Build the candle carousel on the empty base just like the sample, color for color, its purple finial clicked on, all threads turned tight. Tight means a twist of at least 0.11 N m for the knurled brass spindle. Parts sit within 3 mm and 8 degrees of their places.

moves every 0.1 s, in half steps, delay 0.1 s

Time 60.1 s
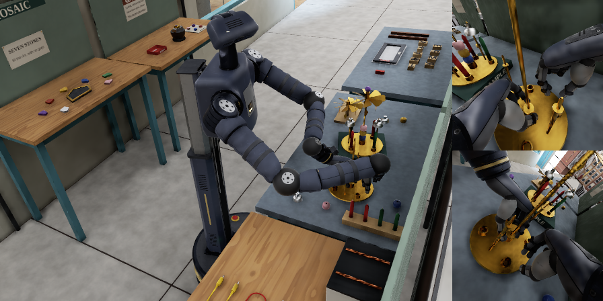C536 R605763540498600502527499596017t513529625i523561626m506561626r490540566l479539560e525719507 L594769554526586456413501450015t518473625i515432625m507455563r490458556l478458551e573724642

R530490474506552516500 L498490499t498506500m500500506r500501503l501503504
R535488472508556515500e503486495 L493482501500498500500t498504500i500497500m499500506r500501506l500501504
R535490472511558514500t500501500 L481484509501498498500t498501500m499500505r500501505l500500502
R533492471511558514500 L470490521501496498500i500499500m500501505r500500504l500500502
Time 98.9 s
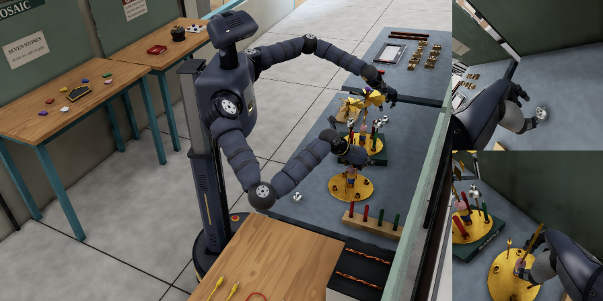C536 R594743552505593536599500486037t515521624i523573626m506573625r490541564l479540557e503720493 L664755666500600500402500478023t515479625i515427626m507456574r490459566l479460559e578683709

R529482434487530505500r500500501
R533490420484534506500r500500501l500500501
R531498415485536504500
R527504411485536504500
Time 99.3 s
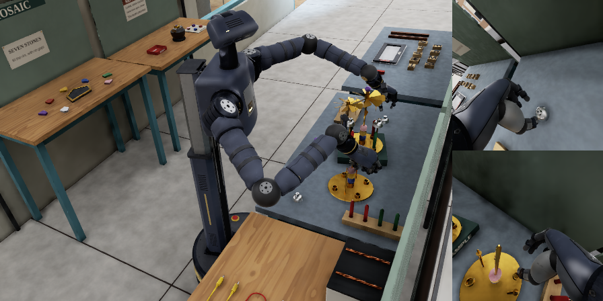C536 R600740539508596527595501468037t515521624i523573626m506573625r490540566l478539559e506717493 L664755666500600500402500478023t515479625i515427626m507456574r490459566l479460559e578683709

R524506407486536507500
R524506407485538508500
R525508410485538508500
R525508410487536509500e526484506
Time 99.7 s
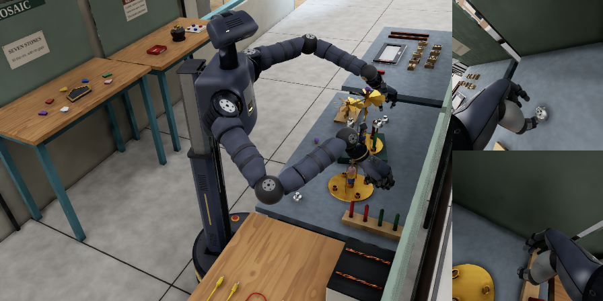C536 R606741517509599513580501440037t515521624i523573626m506573625r490540566l478539560e509714493 L664755666500600500402500478023t515479625i515427626m507456574r490459566l479460559e578683709

R525510410487536509500e532480508
R525512410489536510500
R525516423490530511500
R522518440492524507500
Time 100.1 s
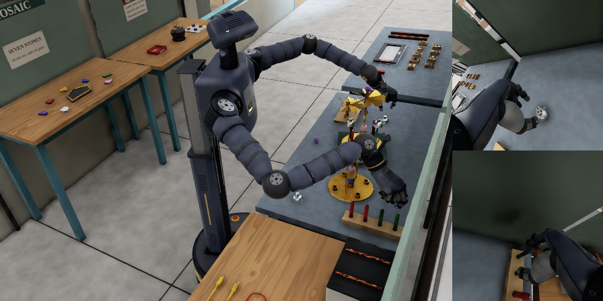C536 R611744497503600503561501421037t515521624i523573626m506573625r490540566l478539560e515711495 L664755666500600500402500478023t515479625i515427626m507456574r490459566l479460559e578684709

R515524463496514505500
R509528482496506503500
R503520495
hold
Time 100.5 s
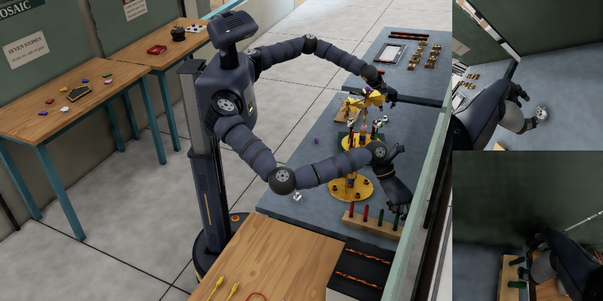C536 R613749490499600500554500416037t515521624i523573626m506573625r490540566l478539560e520711498 L664755666500600500402500478023t515479625i515427626m507456574r490459566l479460559e578684709

hold
hold
R498518499501502498500t500505500i500494500m500495500
R498538499
R498546499t500505500i500494500m500495500
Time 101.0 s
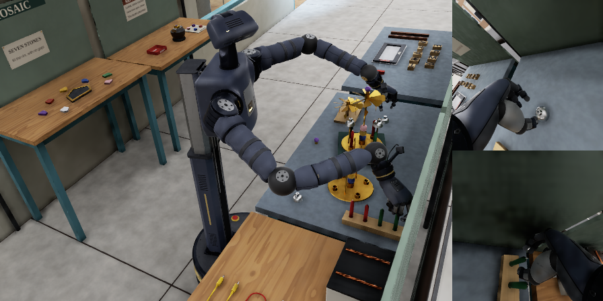C536 R613750490500600500554500416035t515522624i523571626m506572625r490540566l478539560e520712499 L664755666500600500402500478023t515479625i515427626m507456574r490459566l479460559e578684709

R500542500t500502500i500498500m500499500
R500532500t500506499i500496499m500497499r500500498l501500499
R499522502t500501500i500499500m500499500r500500499l501500500
Rt500505499i500497499m500497499l500500499
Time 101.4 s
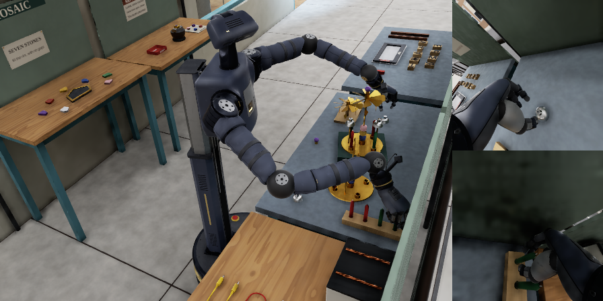C536 R613759489500600500553500415024t515527624i523565625m506567625r490540566l479539559e519716500 L664755666500600500402500478023t515479625i515427626m507456574r490459566l479460559e578684709

R500502500t500499500i500502500m500500501r500500501l500500501
hold
Rm500501500
Rt500503500i500496500m500495499
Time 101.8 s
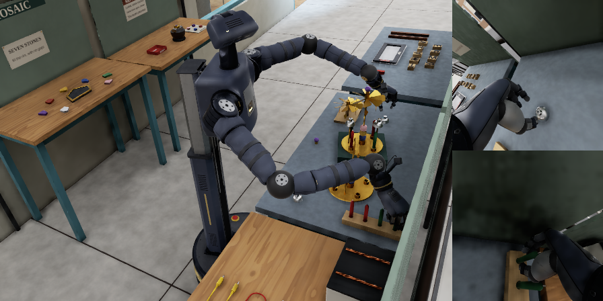C536 R613760489500600500553500415022t515529624i523565625m506566626r490540566l479539560e519716500 L664755666500600500402500478023t515479625i515427626m507456574r490459566l479460559e578684709

hold
Rt500504500i500496500m500495500
Rt500503500i500496500m500496500
Rt500503500i500496500m500496500
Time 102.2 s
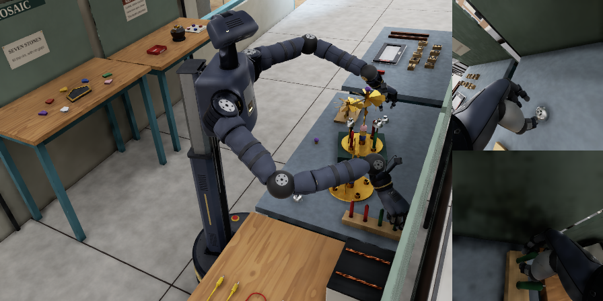C536 R613760489500600500553500415016t515531624i523562625m506562625r490540566l479539560e519716500 L664755666500600500402500478023t515479625i515427626m507456574r490459566l479460559e578684709

Rt500503500i500495500m500496500
Rt500503500i500495500m500496500
Rt500501500i500495500m500496500
Rt500498500i500500499m500495500
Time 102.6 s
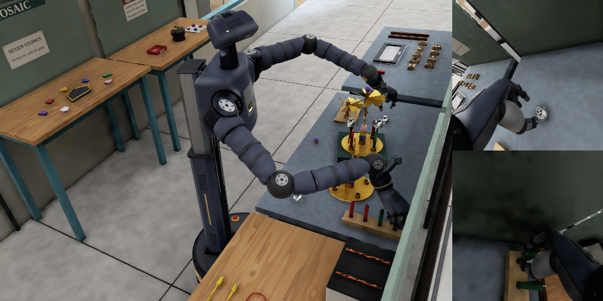C536 R613760489500600500553500415008t515534624i524557626m506556625r490540566l479539560e519716500 L664755666500600500402500478023t515479625i515427626m507456574r490459566l479460559e578684709

Rt500504499i499498499m500499499l500500499
Rt501510498i499497499m500499499r500500498l500500498
Rt500510497m500500499r500500497l501500497
R500498500i499495499m500497499r500500497
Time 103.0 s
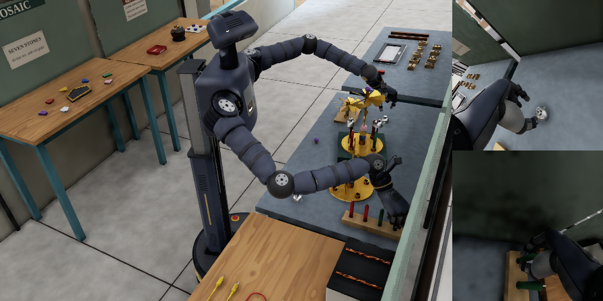C536 R613760489500600500553500415006t516535624i524556625m506555625r490540566l479539559e519716500 L664755666500600500402500478023t515479625i515427626m507456574r490459566l479460559e578684709

R500488500t500507498i499494498r500500497l501501497
R500476500m500496498r500500497
R500464500t501508498r500500497l500500498
R499460502500498500500r500500497l500500498
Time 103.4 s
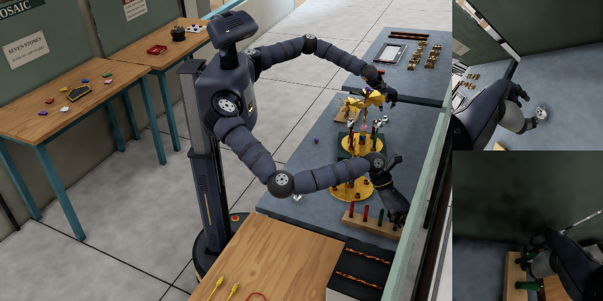C536 R613758489500600500553500415005t515535624i524555626m507555625r490540562l479540555e519715500 L664755666500600500402500478023t515479625i515427626m507456574r490459566l479460559e578684709

R499462513500492500500t501509497l500500498
R497468525500484500500r500501497l500501498e493486488
R497476543500470500500l500501498
R496484560500458500500
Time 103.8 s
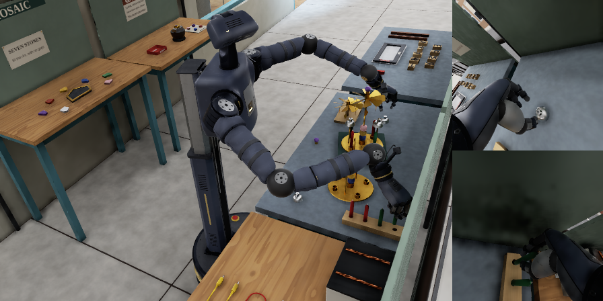C536 R613750492501600500558500419005t515535624i524555626m507555625r490540558l479540553e519712498 L664755666500600500402500478023t515479625i515427626m507456574r490459566l479460559e578684709

R495488571502450501500r500501499l500501499
R496486573502448501500
R496486573500446500500
R495488573500446500500t502509498i499494498r499501499
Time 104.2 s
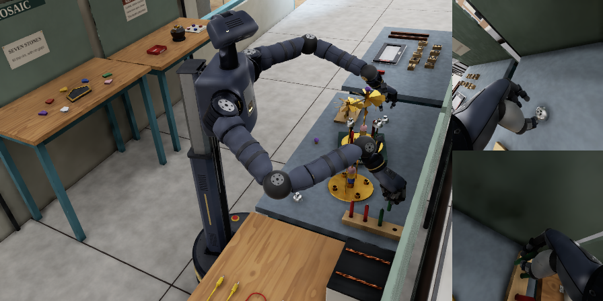C536 R613747506500600500582500443005t515535624i524555626m507555625r490542557l478542551e516712496 L664755666500600500402500478023t515479625i515427626m507456574r490459566l479460559e578684709

R495490573502448501500t502510497m499496498
R495490573502448501500e499496497
R496488573501446498500i498493497e504490497
R496488573501446498500t501511497
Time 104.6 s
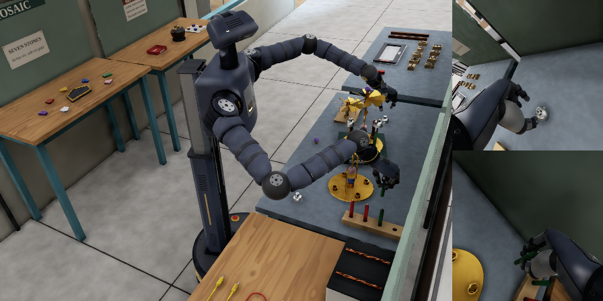C536 R612745522500600500598500480004t516536624i524556626m506554625r490542556l478542551e515712495 L664755666500600500402500478023t515479625i515427626m507456574r490459566l479460559e578684709

R496488573502446501500
R496490575502446501500
R496492575500448500500
R495492573500448500500
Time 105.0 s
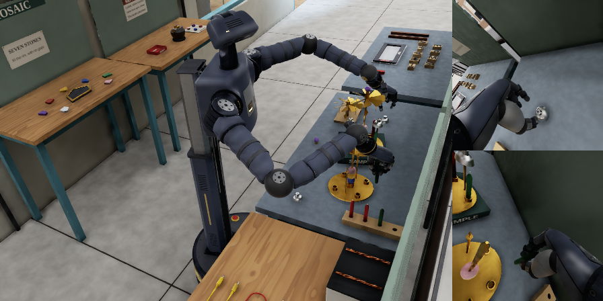C536 R611742538500600500598500520004t515536624i524556625m506554625r490542556l478542551e518711496 L664755666500600500402500478023t515479625i515427626m507456574r490459566l479460559e578684709

R495490566500452500500
R495494557500458500500
R496508542500468500500
R497522525502482501500
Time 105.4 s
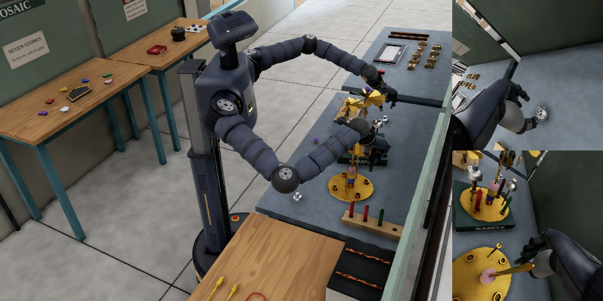C536 R610740553500600500585500553004t515536624i524556625m506554625r490542556l478542551e523711501 L664755666500600500402500478023t515479625i515427626m507456574r490459566l479460559e578684709

R499534511502492501500
R498538504
R500524500
R500508500
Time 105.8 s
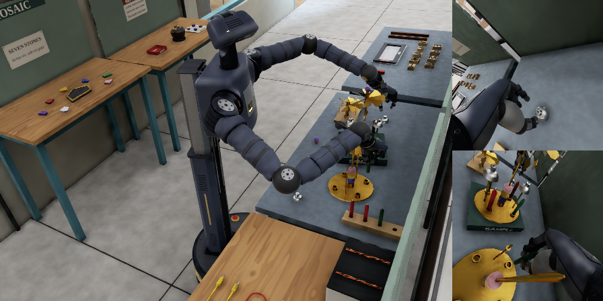C536 R610746556499600500579500561004t515536624i524556625m506554625r490542556l478542551e524714502 L664755666500600500402500478023t515479625i515427626m507456574r490459566l479460559e578684709

hold
hold
R498518499
R497536501
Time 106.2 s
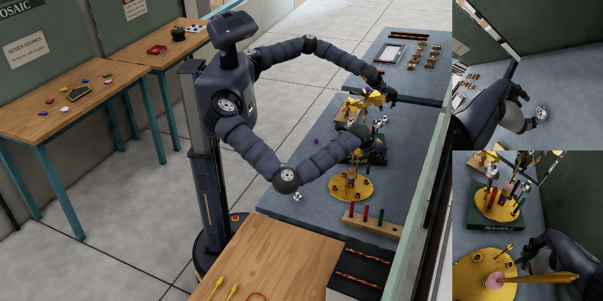C536 R610748556500600501579500561004t515536624i524556625m506554625r490542556l478542551e523714503 L664755666500600500402500478023t515479625i515427626m507456574r490459566l479460559e578684709

R497542501
R499536502i498492497m500497499
R500526500
R500518500
